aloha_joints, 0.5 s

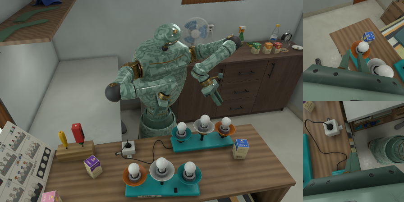R joints 116 41 -95 126 -130 142 -40, 379 -221 166, -13 -37 -92, -94 35 -1, 0. L joints 136 18 -111 113 -137 109 85, 538 106 228, 59 31 -75, 47 -88 1, 24. Torso joints 233. Base. Camera 1179 -632 949, -71 35 -61, 46 89 -3
[2.366, 0.317, -1.936, 1.968, -2.384, 1.896, 1.480, 0.22, 2.025, 0.724, -1.659, 2.198, -2.266, 2.476, -0.700, 0.00, 0.233, 0.000, 0.000, 0.000]

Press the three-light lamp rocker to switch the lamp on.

[2.263, 0.752, -1.849, 2.121, -2.076, 1.817, 1.249, 0.22, 2.151, 0.095, -1.889, 1.981, -2.280, 2.451, -0.933, 0.00, 0.232, 0.000, 0.000, 0.000]
